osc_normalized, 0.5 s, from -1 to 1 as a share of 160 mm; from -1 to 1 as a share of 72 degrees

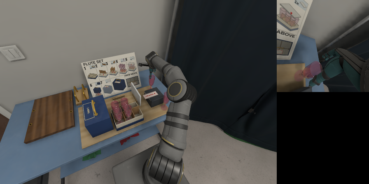R 606 -271 1000, 0 0 -100, 70 -71 0, 78, tips 13 -6 105, 18 85 106, 3 85 106. Base. Camera 13 123 1512, 64 -30 -71, -42 -91 0

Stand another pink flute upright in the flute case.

[-0.004, 0.009, -0.106, 0.000, 0.000, 0.000, -0.56, 0.000, 0.061, -0.001, 0.001, -0.058, 0.001, 0.000, -0.061, 0.000, 0.000, 0.000, 0.000]
